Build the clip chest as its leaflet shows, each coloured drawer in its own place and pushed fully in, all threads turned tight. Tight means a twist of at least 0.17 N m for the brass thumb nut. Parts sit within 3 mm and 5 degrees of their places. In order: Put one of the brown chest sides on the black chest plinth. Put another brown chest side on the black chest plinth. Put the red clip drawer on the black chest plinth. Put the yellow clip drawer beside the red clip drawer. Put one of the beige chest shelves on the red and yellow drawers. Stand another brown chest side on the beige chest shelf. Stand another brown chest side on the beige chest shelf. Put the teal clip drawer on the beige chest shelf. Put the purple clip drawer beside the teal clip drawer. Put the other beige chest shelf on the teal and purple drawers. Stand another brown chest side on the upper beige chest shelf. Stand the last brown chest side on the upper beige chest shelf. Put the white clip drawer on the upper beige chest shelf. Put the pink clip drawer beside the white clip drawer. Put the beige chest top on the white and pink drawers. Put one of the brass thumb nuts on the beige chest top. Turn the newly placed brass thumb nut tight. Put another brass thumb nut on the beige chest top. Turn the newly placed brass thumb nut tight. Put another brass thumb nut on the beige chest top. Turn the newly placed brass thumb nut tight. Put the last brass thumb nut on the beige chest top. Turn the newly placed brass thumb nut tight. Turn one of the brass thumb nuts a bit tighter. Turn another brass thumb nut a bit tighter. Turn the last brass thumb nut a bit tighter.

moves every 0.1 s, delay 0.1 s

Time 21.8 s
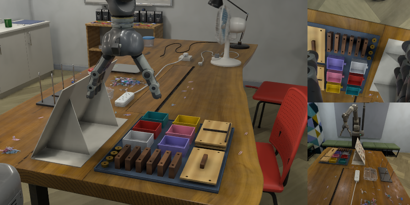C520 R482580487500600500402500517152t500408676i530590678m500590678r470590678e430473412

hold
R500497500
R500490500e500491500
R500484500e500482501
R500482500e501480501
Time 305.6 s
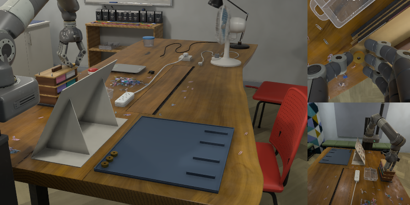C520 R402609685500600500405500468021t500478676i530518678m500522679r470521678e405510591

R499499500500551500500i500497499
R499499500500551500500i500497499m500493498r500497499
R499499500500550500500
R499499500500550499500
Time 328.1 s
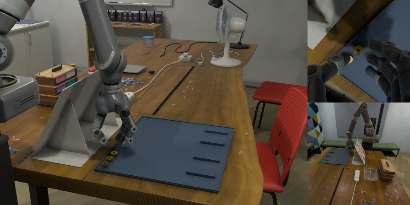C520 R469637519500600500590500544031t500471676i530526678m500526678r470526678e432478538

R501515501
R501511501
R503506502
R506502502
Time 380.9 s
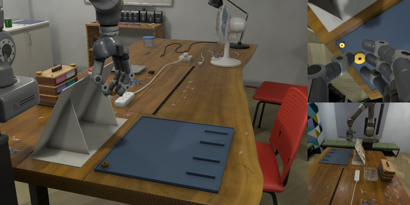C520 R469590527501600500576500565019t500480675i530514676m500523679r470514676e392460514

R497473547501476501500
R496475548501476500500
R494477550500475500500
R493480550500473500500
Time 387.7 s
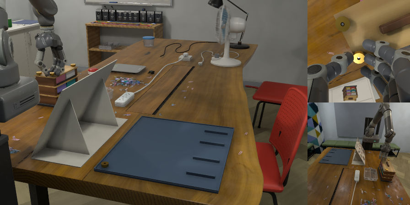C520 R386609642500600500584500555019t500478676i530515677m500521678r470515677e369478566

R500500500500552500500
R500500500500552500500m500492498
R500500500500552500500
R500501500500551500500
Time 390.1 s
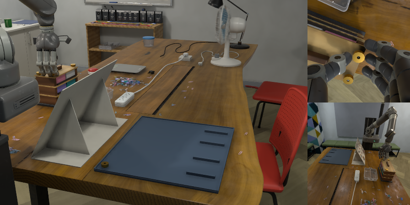C520 R386609641500600500507500400026t500474677i530519677m500523679r470519677e345488568

R500499500500448500500t500499500m500501500
R500499500500449500500
R500500500500449501500i500501500r500501500
R500500500500449501500i500501500r500501500
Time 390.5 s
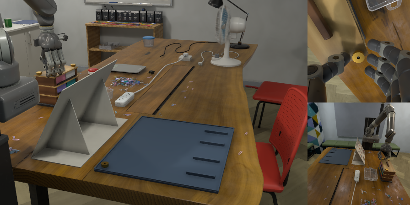C520 R386609641501600500583500444031t500472676i530525678m500526678r470525678e358482567

R500499500500449500500
R500499500500449500500
R500500500500449500500
R501500500500448500500
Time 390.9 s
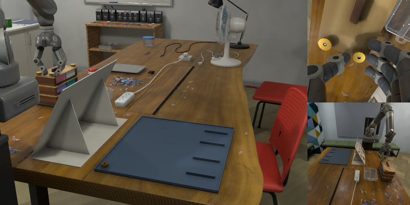C520 R386608642500600500598500519031t500472676i530525678m500526678r470525678e366479566

R500500500500449500500
R500500500500449500500
R500500500499448500500
R500499500499449500500
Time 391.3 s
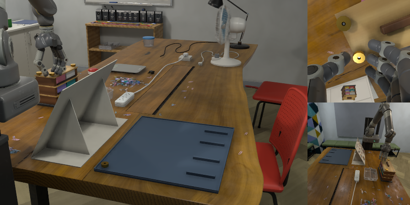C520 R386609642501600501562499578031t500472676i530525678m500526678r470525678e372478565

R500499500500449501500
R500500499500449501500
R501500500500449500500
R500500500500448500500
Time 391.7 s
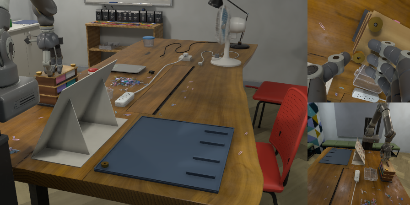C520 R386608641500600500478500598031t500472676i530525678m500526678r470525678e381477565

R500500500500449500500
R501500500500449500500
R500500500499448500500
R500500500499448500500e510501500
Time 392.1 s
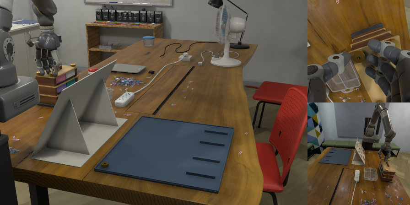C520 R386608642500600500415500552031t500472676i530525678m500526678r470525678e388477565

R500501500500449500500
R500500499500449500500
R501500500500449500500
R500500500500449500500
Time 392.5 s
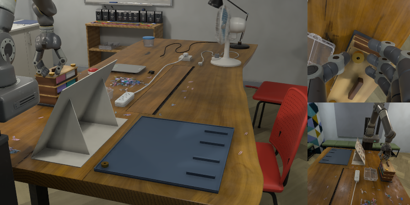C520 R386609641500600500401500485031t500472676i530525678m500526678r470525678e392477565

R500500500500449500500
R500500500500450500500
R500500500500456500500
R500500500500464500500
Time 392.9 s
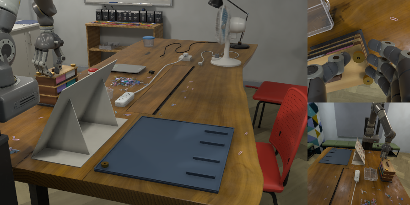C520 R386609642500600500447500415031t500472676i530525678m500526678r470525678e400479565

R500501500500473500500
R500502500500480500500
R500501500500489500500
hold
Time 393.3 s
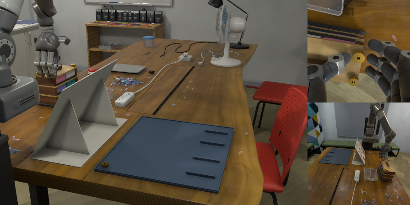C520 R386609642501600500482500402031t500472676i530525678m500526678r470525678e402480565

hold
R500500500500503500500t500505500i500496500m500495500r500496500
R500500500500506500500t500506500i500495500
R500500500500514500500t500506500i500495500m500495500r500495500
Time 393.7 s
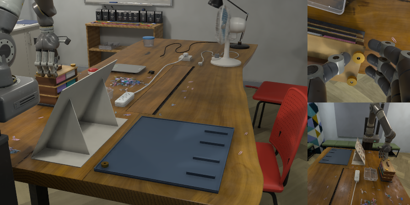C520 R386609642501600500481500402027t500474676i530524678m500524678r470524678e402480565

R500500500500524500500t500506500i500495500m500495500r500495500
R500500500500534500500t500502499i500499500m500499500r500501500
R500499499500542500500t500505498i500499500m500498499r500500499
R500499499500547500500t500508497i500498499m500496498r500499499
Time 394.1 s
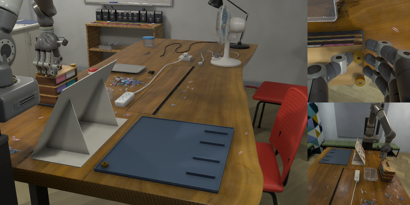C520 R386609642500600500443500418021t500477677i530519678m500521679r470520678e398479565

R500500499500550500500t500510496i500497498m500495498r500496499
R500500499500552500500
R500499499500552500500i500497499m500494498
R499499499500551500500t500509497m500493498r500498500
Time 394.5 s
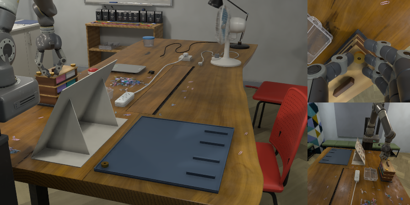C520 R386609642500600500404500472019t500479676i530517677m500521678r470518677e394478565

R499499499500551500500
R499499500500551500500
R499499500500551500500m500492498
R499499500500551500500i500499500
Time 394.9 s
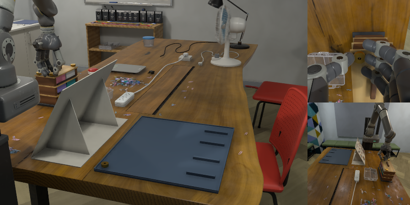C520 R386609642500600500418500557019t500479675i530515676m500522678r470516677e387477565

R499499500500551500500
R499499500500552499500
R499499500500552499500
R499500501501551500500
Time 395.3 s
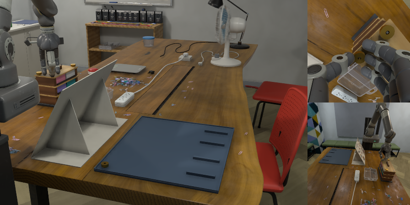C520 R386609641500600500484500599019t500480675i530515676m500522679r470516677e380477565

R500500501501551500500
R500499501500551500500
R500499501500551500500
R500499501500551500500
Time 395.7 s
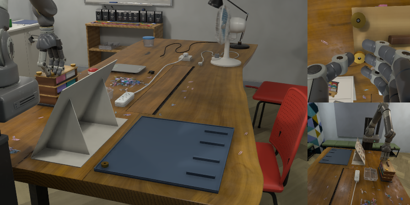C520 R386609641500600500550500587019t500479675i530514676m500521678r470516677e375478566

R501499500500551500500
R501500500500551500500
R501500500500552500500
R501499500500552499500
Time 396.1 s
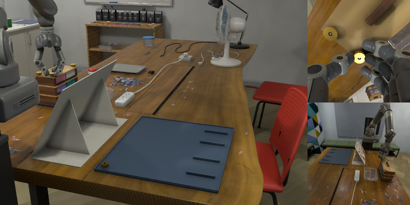C520 R386609642500600500597500525019t500479676i530514676m500521679r470516677e368479566

R501499500500551499500e477506501
R501500499500551500500m500491497r500499500
R501499499500551500500
R501499499500551500500
